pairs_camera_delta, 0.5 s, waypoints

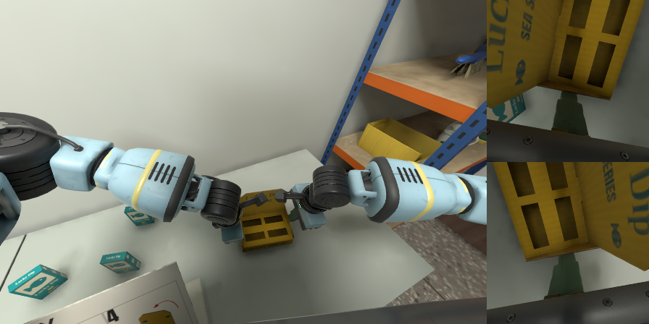R 152 172 542, -16 57 80, -17 -82 55, 0. L -22 192 522, 10 54 84, 17 82 -55, 0. Base. Camera 560, 0 -72 -69

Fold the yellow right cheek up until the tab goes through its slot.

R: position x=-6 y=+1 z=-1 rotation rx=-0.1 ry=-0.1 rz=+0.1 | L: position x=+6 y=+0 z=+0 rotation rx=+0.0 ry=+0.1 rz=-0.1 | base forward=-1 left=+0 turn_left=+0.0
